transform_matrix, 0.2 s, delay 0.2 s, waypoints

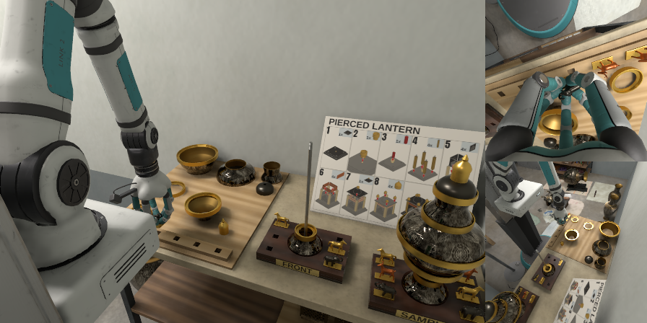R 377 83 79, 0 0 -100, 97 26 0, 14, tips 0 -14 145, 14 -8 146, 8 15 146, -8 11 145, -13 -5 145. Base. Camera -187 -435 641, 80 36 -48, 38 -92 -5
matrix: -0.259 0.966 -0.003 0.377 0.966 0.259 -0.003 0.083 -0.002 -0.003 -1.000 0.079; gripper: 0.014; thumb: 0.000 -0.014 0.145; index: 0.014 -0.008 0.146; middle: 0.008 0.015 0.146; ring: -0.008 0.011 0.145; little: -0.013 -0.005 0.145
base: 0.000 0.000 0.000

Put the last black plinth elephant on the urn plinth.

matrix: 0.340 0.941 -0.002 0.383 0.940 -0.340 -0.021 0.047 -0.021 0.005 -1.000 0.096; gripper: 0.010; thumb: 0.000 -0.015 0.145; index: 0.012 -0.004 0.145; middle: 0.008 0.010 0.145; ring: -0.008 0.012 0.145; little: -0.012 -0.004 0.144
